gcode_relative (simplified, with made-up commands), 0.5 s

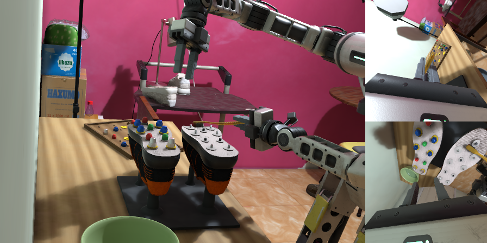R 603 -31 1137, 18 43 -88, -79 -47 -39, 40. L 404 -96 990, 34 -94 -8, -20 2 -98, 8. Base. Camera 920 1096 1350, -27 -92 -28, -96 24 12

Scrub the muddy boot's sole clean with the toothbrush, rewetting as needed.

T2 G91 G1 X16.6 Y-1.5 Z-0.3 A0.2 B0.0 C-0.2 S0.0
